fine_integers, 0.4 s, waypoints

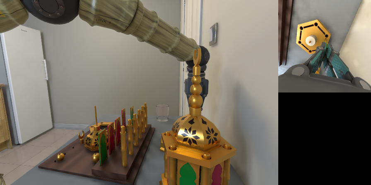R 1007 -186 142, -1 0 -100, 89 -45 0, 4. Base. Camera 637 -674 334, 27 95 -16, 96 -28 -3
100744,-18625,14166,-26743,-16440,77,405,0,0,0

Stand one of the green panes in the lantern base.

100785,-18602,13648,-26753,-16448,62,0,19,0,2
